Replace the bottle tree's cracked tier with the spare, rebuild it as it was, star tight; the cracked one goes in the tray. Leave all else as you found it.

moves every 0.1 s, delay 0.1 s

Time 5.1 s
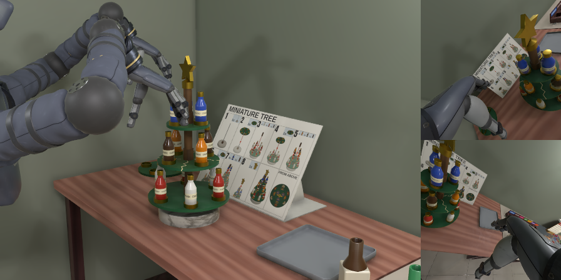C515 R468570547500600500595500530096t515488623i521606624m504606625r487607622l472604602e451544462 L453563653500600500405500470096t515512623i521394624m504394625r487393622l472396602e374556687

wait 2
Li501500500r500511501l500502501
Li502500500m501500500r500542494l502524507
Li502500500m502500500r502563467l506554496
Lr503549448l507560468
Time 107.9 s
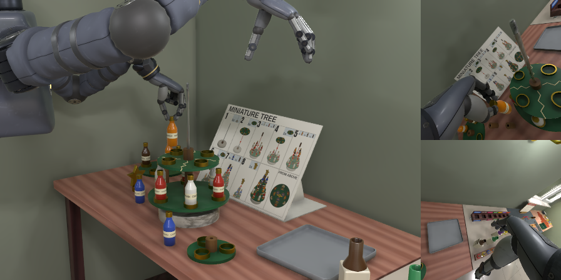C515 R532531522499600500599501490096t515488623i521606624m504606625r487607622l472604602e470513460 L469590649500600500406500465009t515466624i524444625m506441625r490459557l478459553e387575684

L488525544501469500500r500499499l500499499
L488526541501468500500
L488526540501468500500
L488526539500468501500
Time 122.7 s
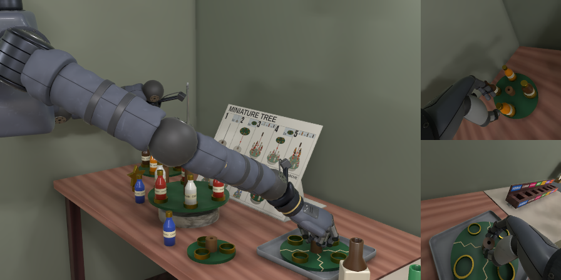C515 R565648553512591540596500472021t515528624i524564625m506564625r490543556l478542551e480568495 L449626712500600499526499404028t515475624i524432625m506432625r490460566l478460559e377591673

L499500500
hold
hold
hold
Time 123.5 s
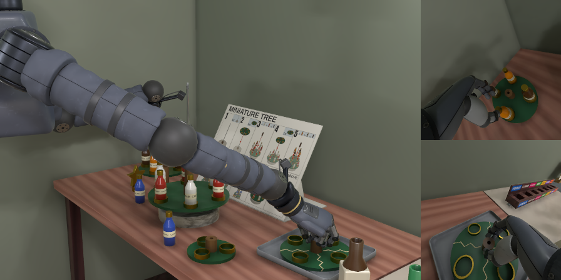C515 R565648553512591540596500472022t515527624i524564625m506565625r490543556l478542551e480568495 L451626715505600502529500404035t515478624i524428625m506428625r490460566l478460559e379596668

R499489500t500497500i500504500m500503500 L507509525506491484500
R498480498t500496500i500505500m500505500 L505505519504494489500
R490465493500501500500t500493500i500508500m500509499r500499502l500500503 L503502510503497495500
R481451487i500507500m500507500r500498506l500499504
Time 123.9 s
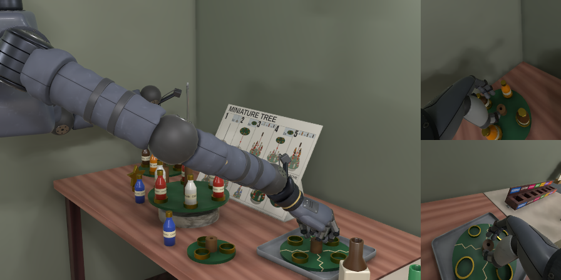C515 R564643553512591540596500472030t514524624i524568625m506569626r490543556l478542551e480566492 L455629726525596511540500408038t515480624i524427625m506427625r490460566l478460559e379597666

R475442483500501500500r500498504l501497506
R473438483500502501500r500498506l501498503e492466457
R472438483500502501500r500499505l500500502
R472438483500502501500l500500502
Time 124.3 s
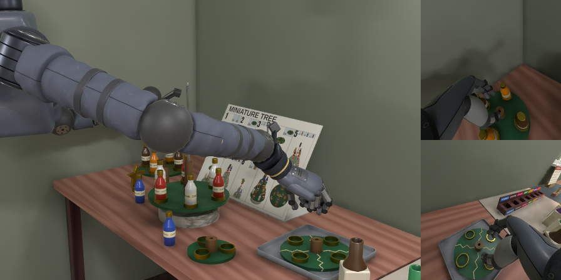C515 R555620547513591540595499470042t514518624i524575625m506576625r490541561l478540556e478554473 L455629726526596512541501409038t515480624i524427625m506427625r490460566l478460559e379597666

R473438483500502501500r500500502
R473438483500503501500
R473438483500503500500l501500501
R473438483500503500500
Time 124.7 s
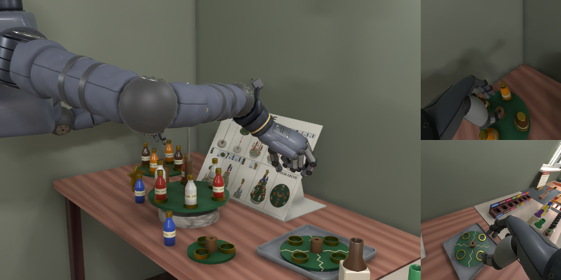C515 R544593540515591540594500466042t514518624i524575625m506576625r490540566l478540558e471543459 L455629727526596512541501409038t515480624i524427625m506427625r490460566l478460559e379597666

R473438484500503501500l500499501
R473438484500502501500
R474438483500502501500
R474438483500503501500e488480490
